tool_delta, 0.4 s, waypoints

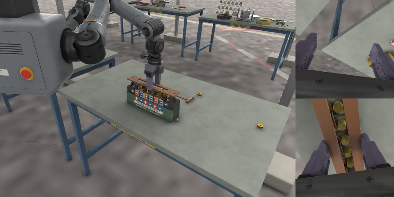R 33 506 963, -1 100 0, 63 0 78, 55. L -383 392 1447, 2 93 36, -100 0 5, 94. Base. Camera 660, 0 52 85, 100 -1 0

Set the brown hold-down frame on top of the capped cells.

R500500508500500500490 L500500500 B500500500
